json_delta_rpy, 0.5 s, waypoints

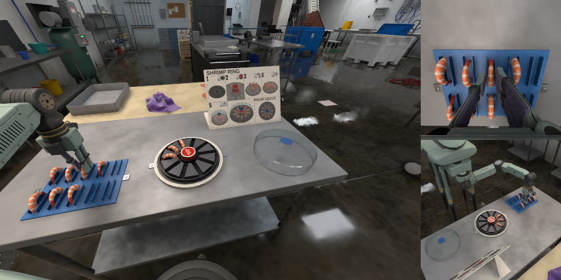R 692 356 901, 0 0 -100, -1 -100 0, 19. Base. Camera 240 -18 1314, 76 -17 -63, -21 -98 0

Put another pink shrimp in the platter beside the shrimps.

{"arm": {"position": {"x": 0.5, "y": -1.8, "z": 26.2}, "rotation": {"roll": 0.0, "pitch": -0.1, "yaw": 0.1}, "grip": 0.06}, "base": {"forward": -0.7, "left": -0.1, "turn_left": 0.0}}
